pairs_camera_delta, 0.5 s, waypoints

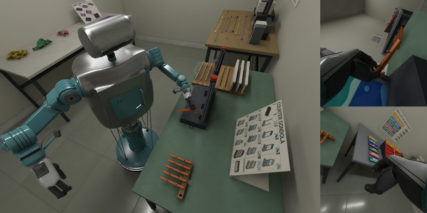R -358 288 548, 5 68 74, 58 58 -57, 38, tips 15 20 124, 24 74 125, 6 73 125. L 224 6 995, 49 86 12, 13 -21 97, 5, tips 16 -37 124, 24 -57 125, 6 -57 125. Base. Camera 1600, -5 -67 -74

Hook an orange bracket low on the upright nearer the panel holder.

R: position x=+0 y=-1 z=+0 rotation rx=+0.1 ry=-0.1 rz=+0.2 thumb thumb_x=-1 thumb_y=-1 thumb_z=+0 middle middle_x=+0 middle_y=-1 middle_z=+0 | L: position x=+56 y=-86 z=+80 rotation rx=+2.7 ry=+2.5 rz=-0.1 grip=-5 thumb thumb_x=+2 thumb_y=-17 thumb_z=-7 index index_x=-2 index_y=+8 index_z=-3 middle middle_x=-1 middle_y=+10 middle_z=-5 | base forward=+0 left=+0 turn_left=+0.0
